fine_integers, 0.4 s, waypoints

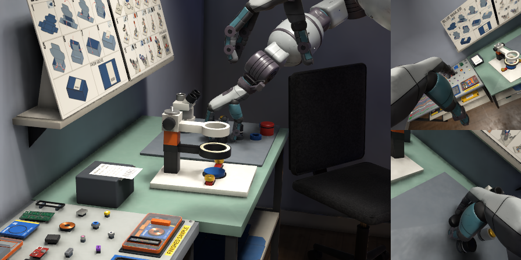R 780 -242 29, 0 0 -100, 99 10 0, 27, tips 21 25 153, 22 91 155, 9 54 93. L 567 445 426, 0 0 -100, -100 0 0, 119, tips 22 14 152, 30 -130 154, 6 -130 154. Base. Camera 436 1715 662, 21 -93 -30, -98 -22 1
77973,-24172,2896,-21017,-23320,-60,2747,2147,2469,15323,2208,9091,15460,862,5422,9277,56678,44463,42633,22199,-22229,48,11900,2155,1360,15192,2990,-12962,15359,581,-13014,15447,0,0,0

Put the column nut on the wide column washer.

77975,-24181,2884,-21016,-23320,-61,1796,2161,3173,15324,2315,8446,15464,858,5425,9314,56692,44459,42618,22198,-22227,44,11900,2155,1359,15193,2990,-12960,15360,581,-13012,15448,3,-3,1
